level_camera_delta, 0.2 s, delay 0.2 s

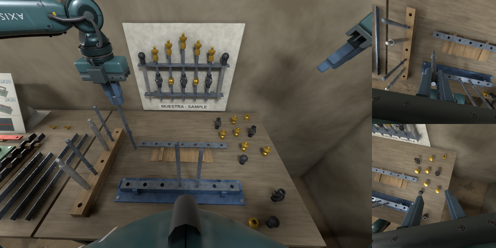R 376 145 379, -18 91 37, 91 0 42, 44. L -209 247 368, 0 100 1, 100 0 -3, 11. Base. Head 0 43. Camera 564, 0 69 73, 100 0 0

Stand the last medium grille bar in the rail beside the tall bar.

R500500500 L567502433499500500489 B500500500
